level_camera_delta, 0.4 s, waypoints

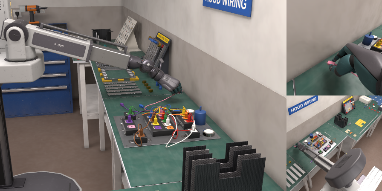R 194 615 1855, 45 77 45, 71 0 -71, 0, tips 17 38 122, 16 61 122, 7 32 71, -8 28 65, -17 31 57. Base. Camera 678, 0 33 95, 100 0 0

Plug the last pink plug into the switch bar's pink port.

R457430475483470513501t502516493i502487496m500500499r500500498l500500501 B500500500
